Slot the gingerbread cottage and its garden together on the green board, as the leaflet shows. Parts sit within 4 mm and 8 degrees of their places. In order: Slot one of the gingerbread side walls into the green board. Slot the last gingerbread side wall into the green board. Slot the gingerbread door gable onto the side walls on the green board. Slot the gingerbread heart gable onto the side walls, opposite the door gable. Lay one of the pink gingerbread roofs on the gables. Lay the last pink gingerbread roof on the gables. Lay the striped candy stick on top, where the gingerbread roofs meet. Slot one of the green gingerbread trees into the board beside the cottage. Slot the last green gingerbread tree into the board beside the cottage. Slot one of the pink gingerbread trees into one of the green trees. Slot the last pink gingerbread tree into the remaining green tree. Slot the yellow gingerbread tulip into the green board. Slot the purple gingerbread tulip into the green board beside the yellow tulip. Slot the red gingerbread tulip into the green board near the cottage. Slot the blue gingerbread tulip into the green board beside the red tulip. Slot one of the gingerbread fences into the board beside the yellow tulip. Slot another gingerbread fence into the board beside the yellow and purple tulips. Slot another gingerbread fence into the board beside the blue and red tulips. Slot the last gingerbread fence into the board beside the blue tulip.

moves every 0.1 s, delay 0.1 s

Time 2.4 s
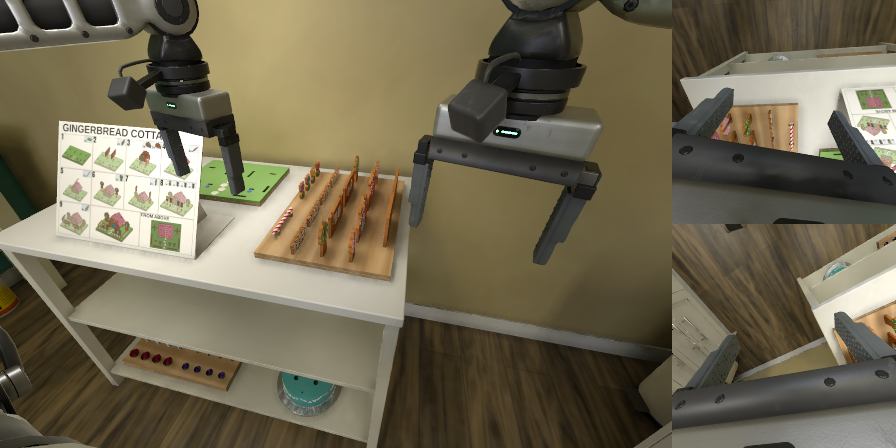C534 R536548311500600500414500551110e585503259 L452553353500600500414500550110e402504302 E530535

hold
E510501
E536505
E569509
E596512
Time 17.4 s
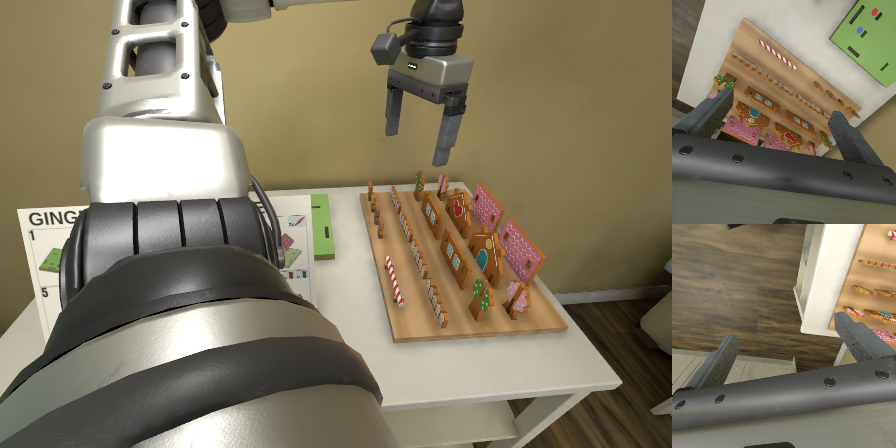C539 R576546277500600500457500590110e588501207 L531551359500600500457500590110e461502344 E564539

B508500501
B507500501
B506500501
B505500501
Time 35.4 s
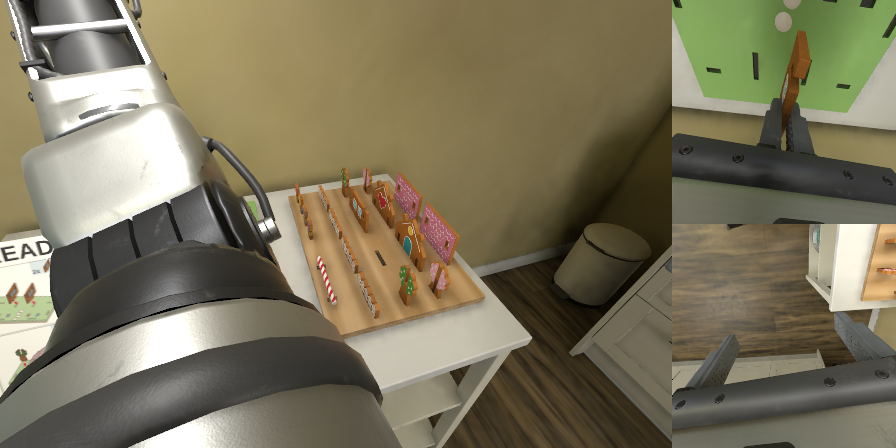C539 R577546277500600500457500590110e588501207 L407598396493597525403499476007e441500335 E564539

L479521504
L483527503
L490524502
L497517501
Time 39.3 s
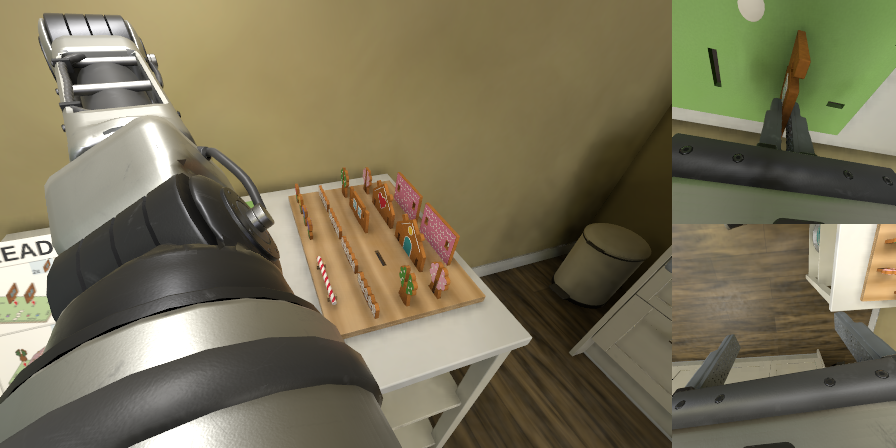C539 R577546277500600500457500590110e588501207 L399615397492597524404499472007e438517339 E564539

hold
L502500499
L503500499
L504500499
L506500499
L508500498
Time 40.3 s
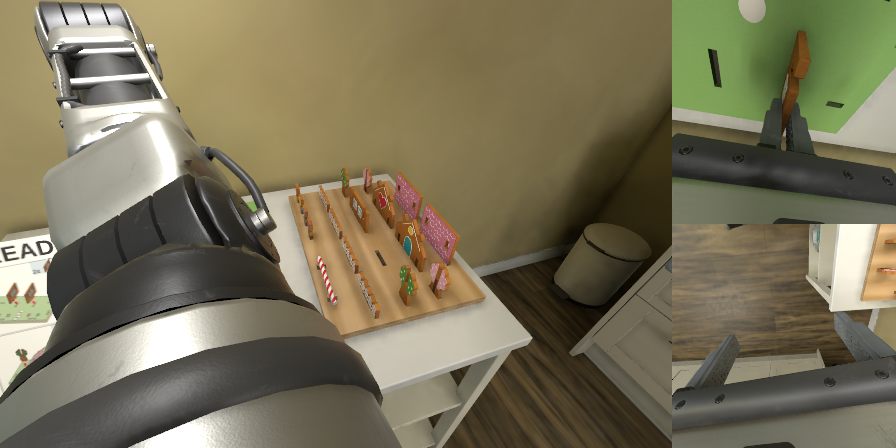C539 R577546277500600500457500590110e588501206 L401615397490596525404497472007e439514339 E564539

L511501496
L512502496
L512502496
L512502496
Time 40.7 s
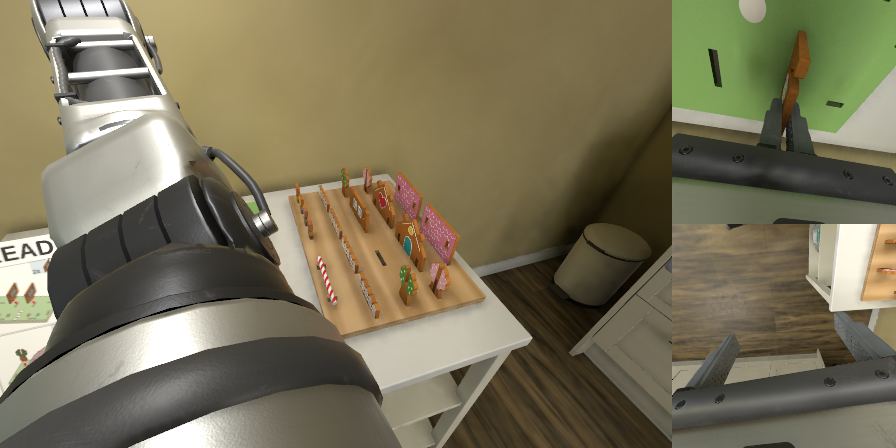C539 R577546277500600500457500590110e588501206 L403615396489596525404497472007e440512339 E564539

L512502497
L513502496
L513501496
L513502496
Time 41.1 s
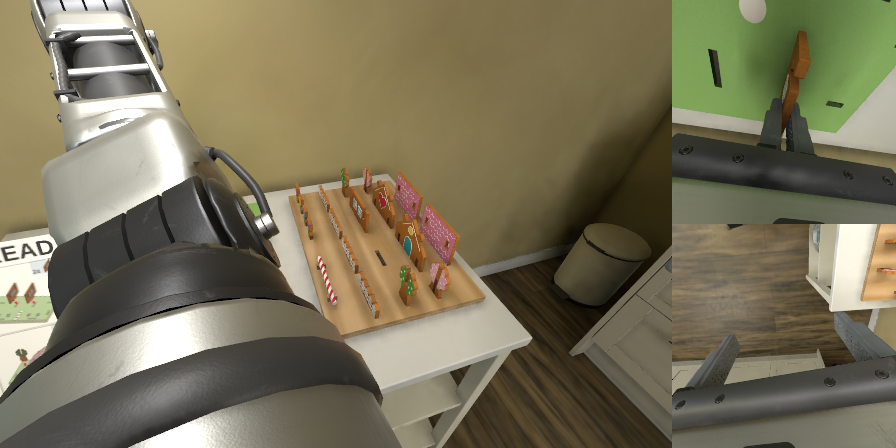C539 R577546277500600500457500590110e588501206 L405615395489596525404496472007e440511339 E564539

L513502496
L513502496
L513502497
L512502497
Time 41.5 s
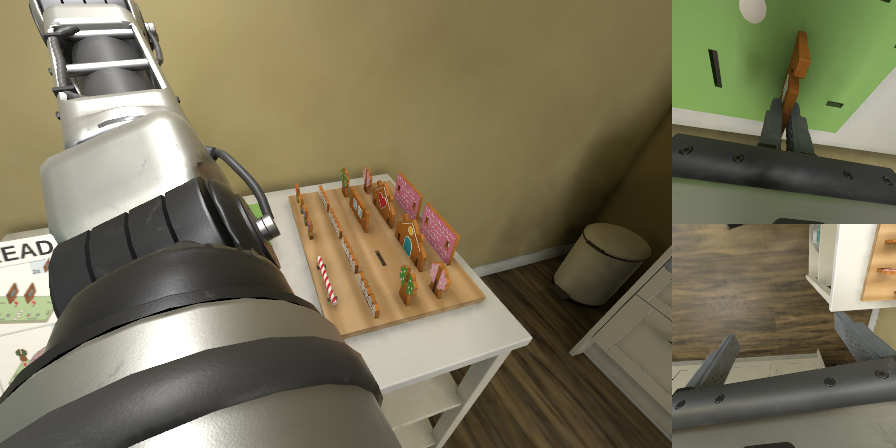C539 R577546277500600500457500590110e588501206 L407615395489596525404496472007e441510339 E564539

hold
L508501498
L506501499
hold
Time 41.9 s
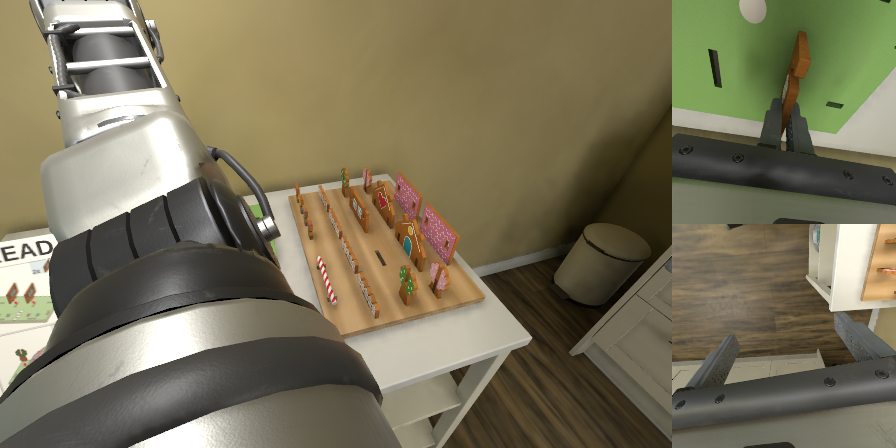C539 R577546277500600500457500590110e588501207 L408615394490596525404497472007e441510339 E564539

L504501499
hold
hold
L500500500500500500500
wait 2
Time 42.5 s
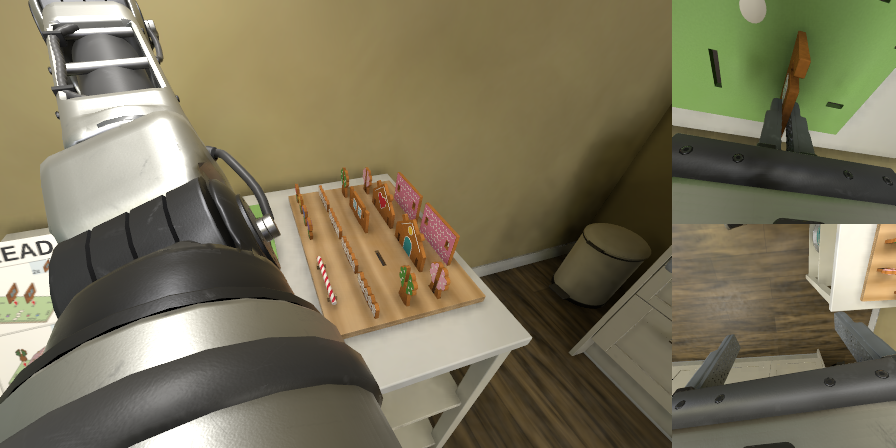C539 R577546277500600500457500590110e588501207 L408615394490596524404497472007e441510339 E564539

hold
L501499500500500500517
hold
L500500500
hold
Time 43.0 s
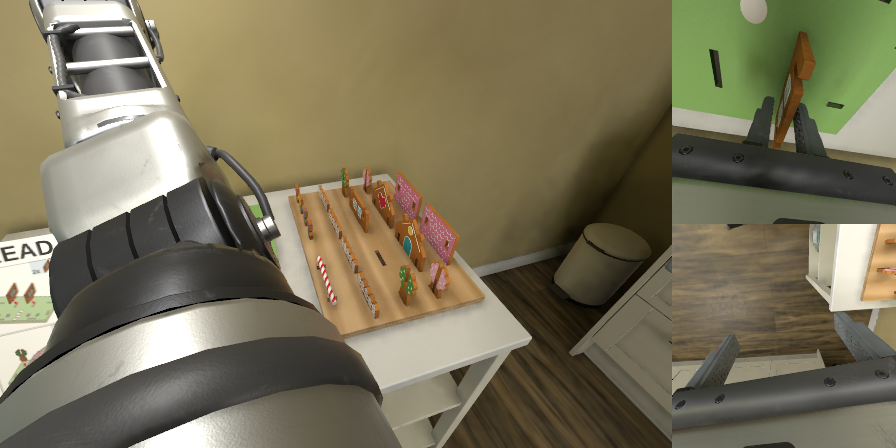C539 R577546277500600500457500590110e588501207 L408615394490596524404498472024e441510339 E564539

L500497500500500499500
L502487499500500498500
L503475499
L502463500e511474494
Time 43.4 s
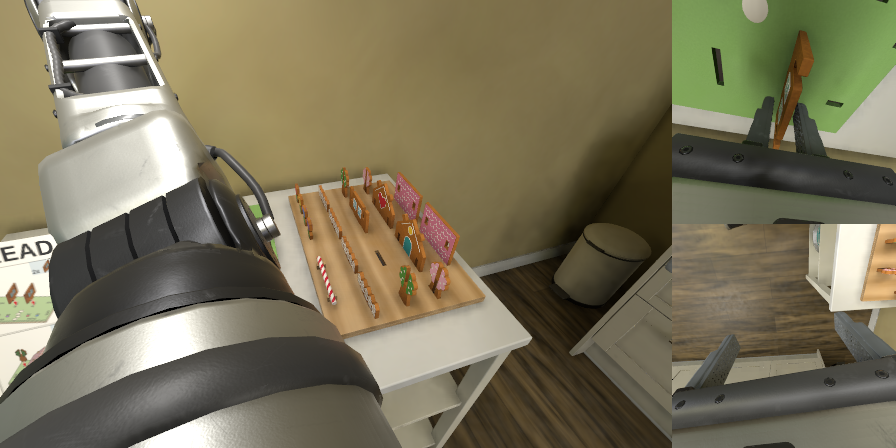C539 R577546277500600500457500590110e588501207 L409611394492597524404499472024e441505337 E564539

L502458500499501500500e512473493
L506463501499505500500
L510475501498509499500
L512491501498514499500
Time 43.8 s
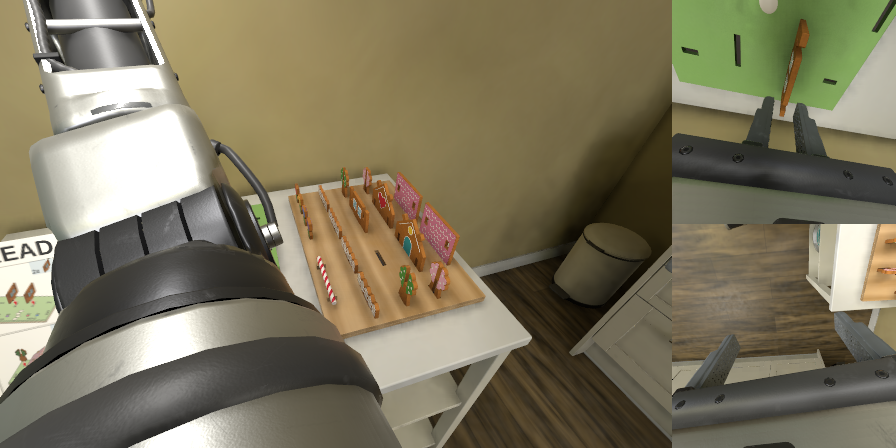C539 R577546277500600500457500590110e588501207 L411594394493597524403499477024e445495334 E564539

L514504502498517499500
L516511502497518499500
L518514501497519500500
L520515501498519500500
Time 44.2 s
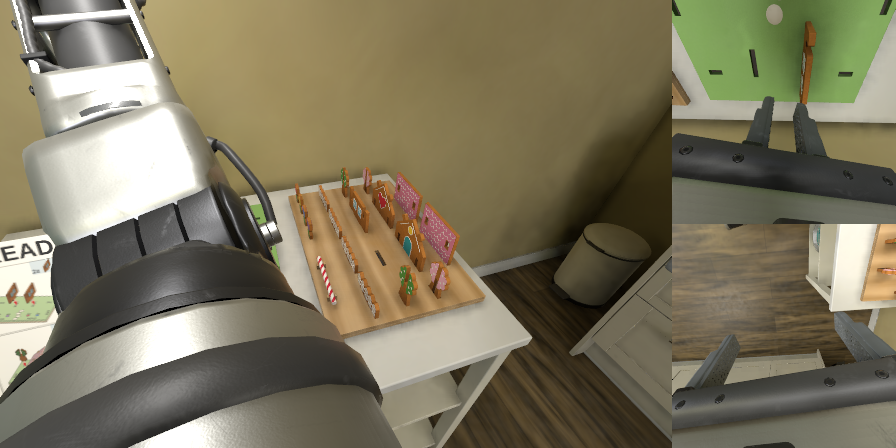C539 R577546277500600500457500590110e588501207 L417596395500598521400500502024e443497334 E564539

L520514501498518499500
L521513501498518499500
L521512501499518498500
L522511501499518498500
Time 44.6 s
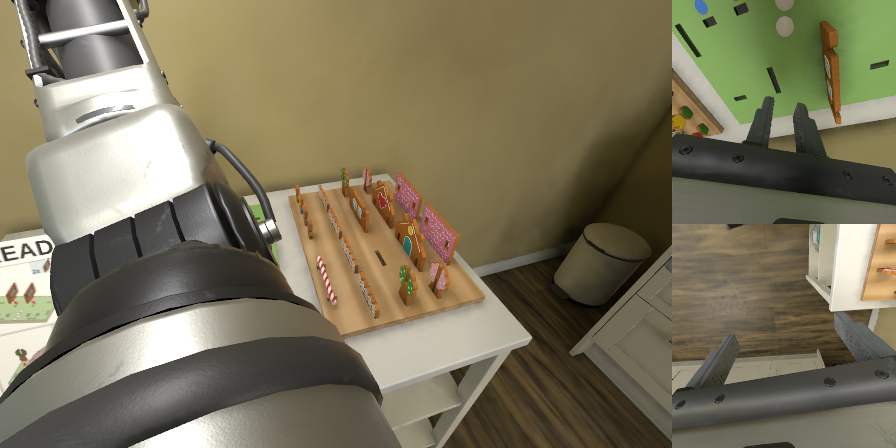C539 R577546277500600500457500590110e588501207 L426602395507598517405501530024e442501336 E564539

L523510501499518498500
L524509502499519498500
L524508501499519499500
L525507501499518499500
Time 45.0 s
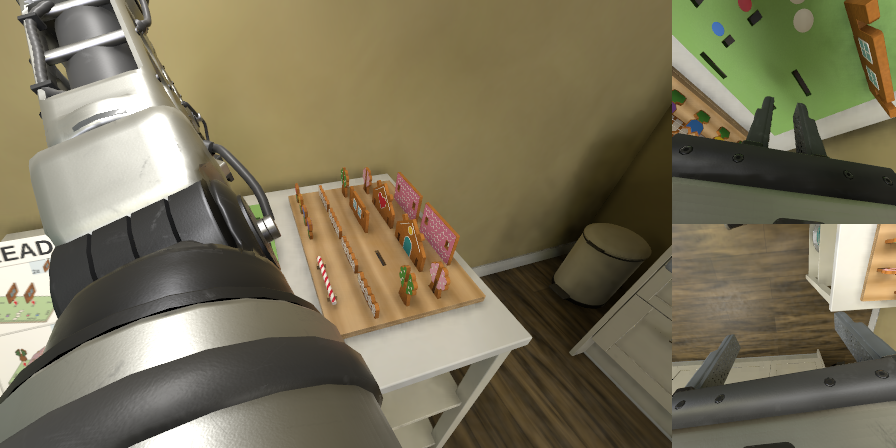C539 R577546277500600500457500590110e588501207 L437607396514598512417504556024e442504337 E564539

L525506501499518498500
L525505502500518498500
L525504502500518499500
L525503501500518499500
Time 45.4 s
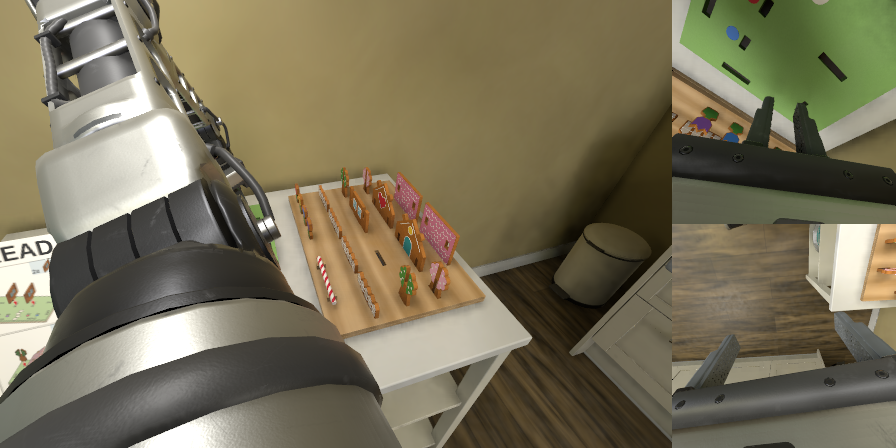C539 R577546277500600500457500590110e588501207 L448609396518598507436506577024e443507339 E564539

L525502502501518498500
L526501502501519498500
L526500502501519499500e500508503
L525498502501518499500
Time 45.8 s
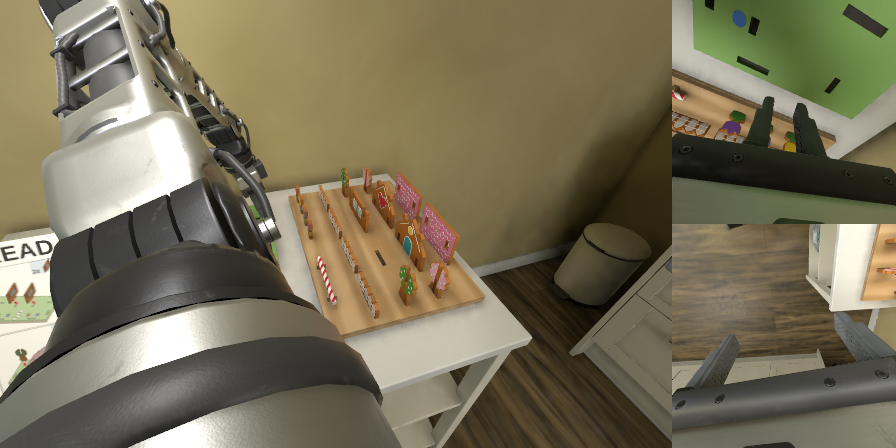C539 R577546277500600500457500590110e588501207 L459610397522598502461507592024e444510341 E564539

L525497502501518498500
L525496502501518499500
L525495503502518500500
L525495503502518500500
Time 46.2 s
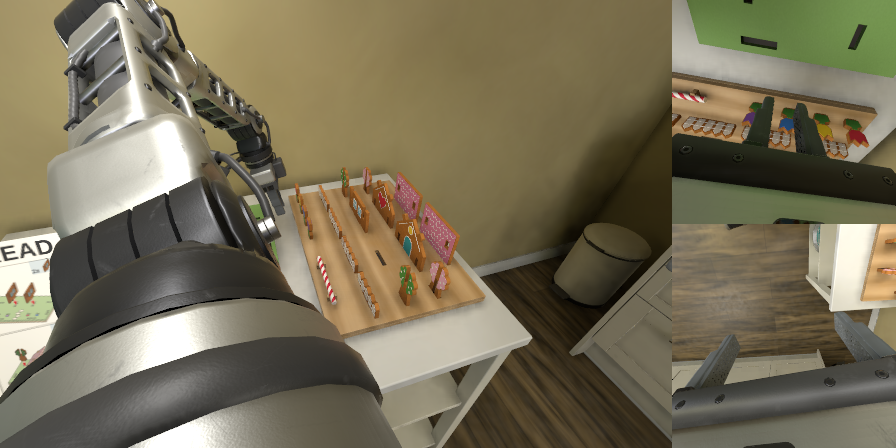C539 R577546277500600500457500590110e588501207 L470608398523597498488505599024e445513343 E564539

L524494503502518499500
L524492503502518499500
L523490503502518499500
L523489504502519500500
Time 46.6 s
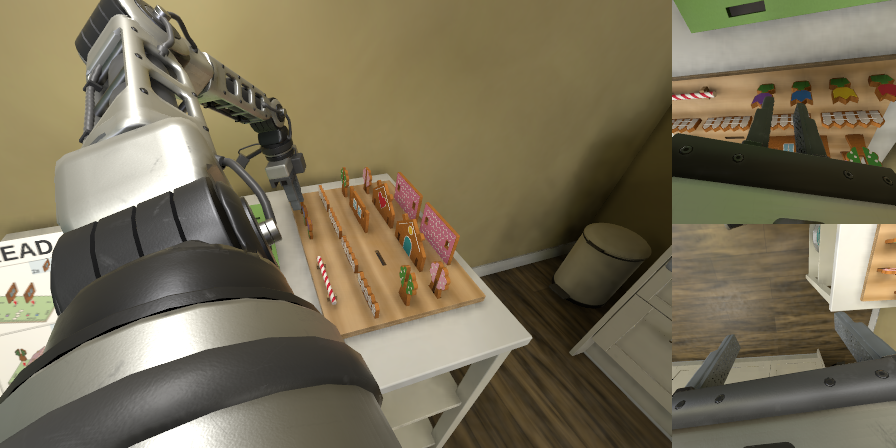C539 R577546277500600500457500590110e588501207 L481605399523597494516502599024e447516344 E564539

L523489504502519500500
L522487505503518501500
L522486505504518501500
L522484505503518501500
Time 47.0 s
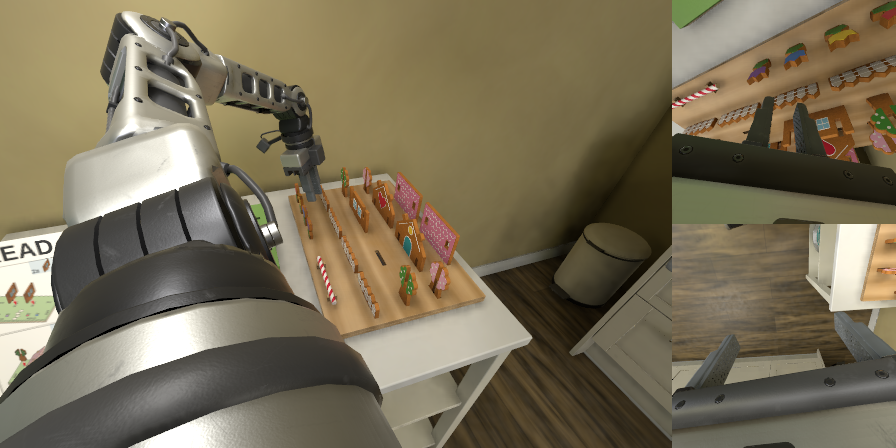C539 R577546277500600500457500590110e588501207 L491599401519598492543499590024e449521346 E564539

L522483505503518501500e504529506
L521481506504518501500
L519480507504518502500
L516480507503516503500
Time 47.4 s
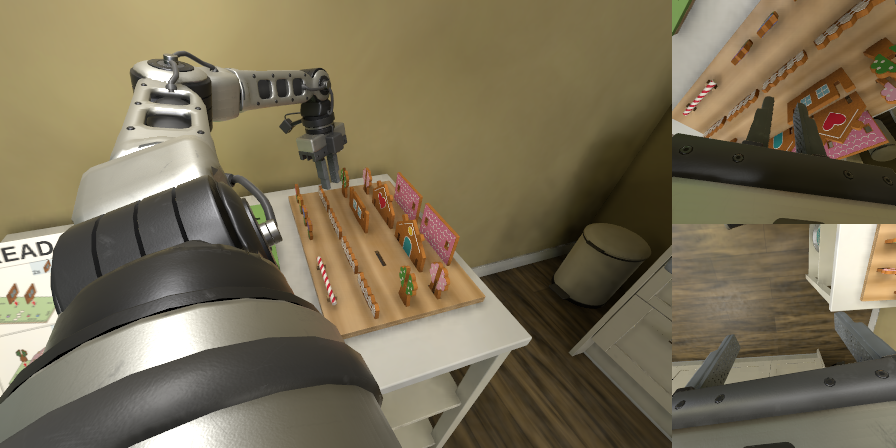C539 R577546277500600500457500590110e588502207 L500592403515598492567496574024e452538349 E564539

L517478506503516503500
L518474506504517504500
L518473507505517504500
L517473508505517504500
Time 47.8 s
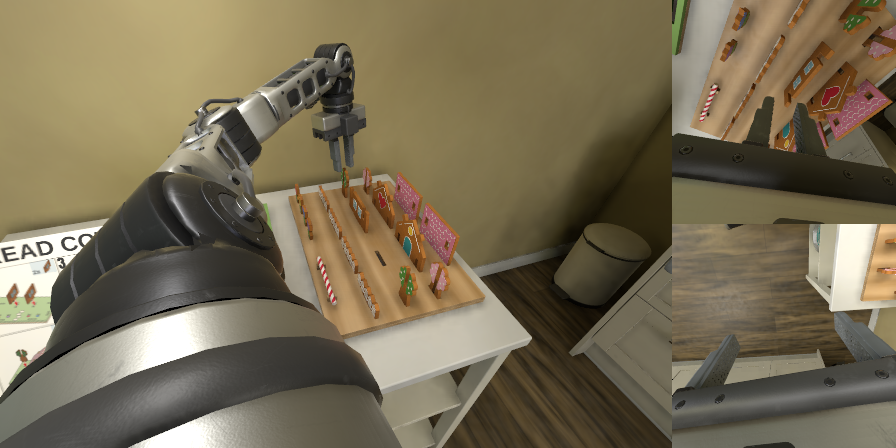C539 R577546277500600500457500590110e588502207 L508582406509599494584496555024e466545352 E564539

L515477508505517504500
L512490506504516504500
L510506505504514504500
L507525504502509502500
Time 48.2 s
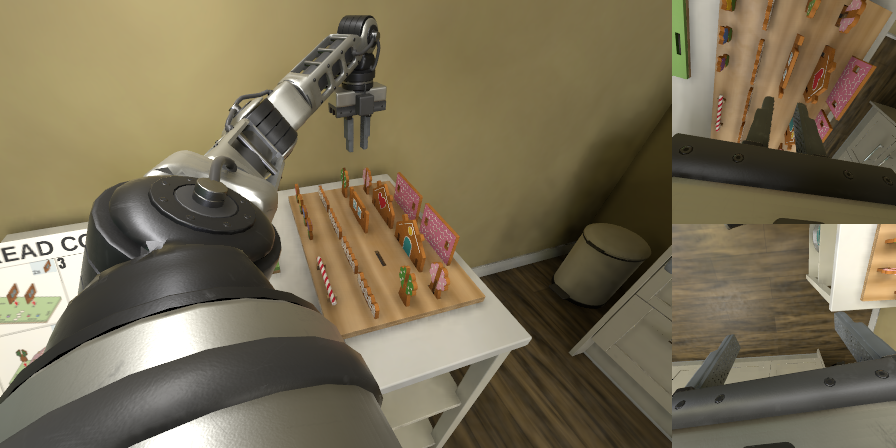C539 R577546277500600500457500590110e588502207 L514575409502600499595499532024e475544353 E564539

L505538503
L503543502
L502543501
L501541500
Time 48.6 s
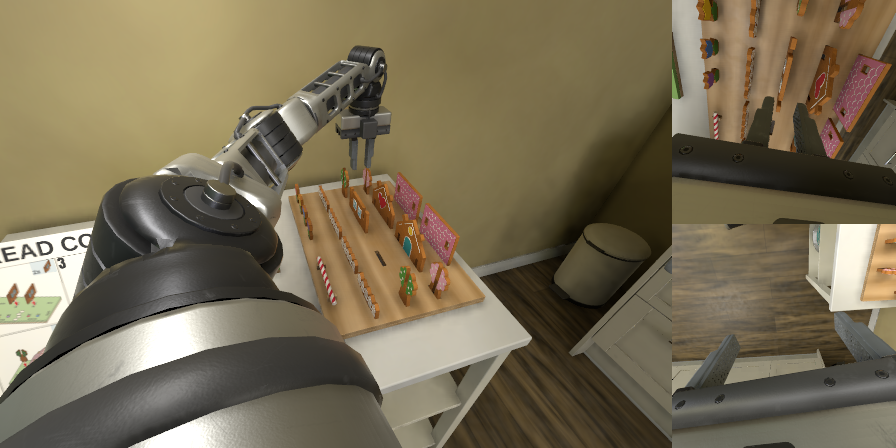C539 R577546277500600500457500590110e588502207 L516591410500600500596500527024e475549352 E564539

L500536500
L500527500
L500517500
L500508500
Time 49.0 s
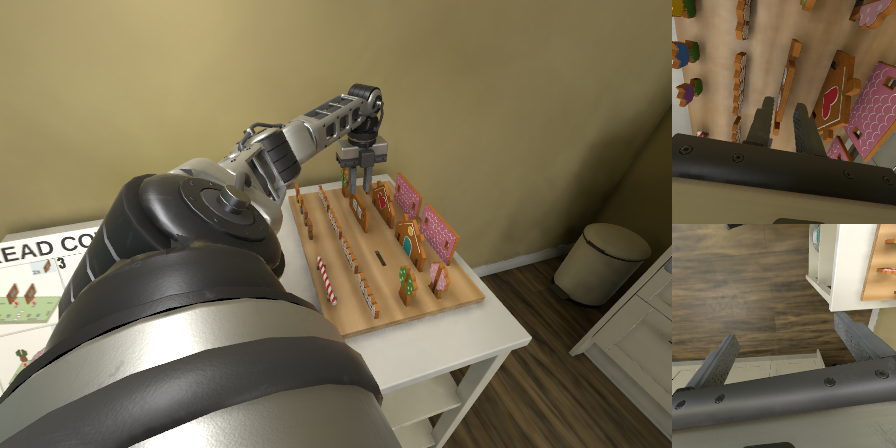C539 R577546277500600500457500590110e588502206 L516605410500600500596500527024e475554351 E564539

L500502500
hold
hold
L500506500
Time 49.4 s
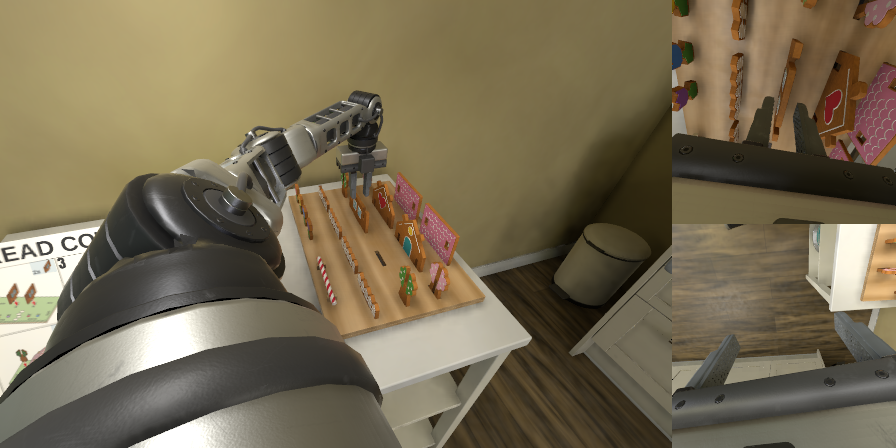C539 R577546277500600500457500590110e588502207 L516607410500600500596500527024e475554351 E564539

L500513500
L501517500
L500517500
L500514500501500501500
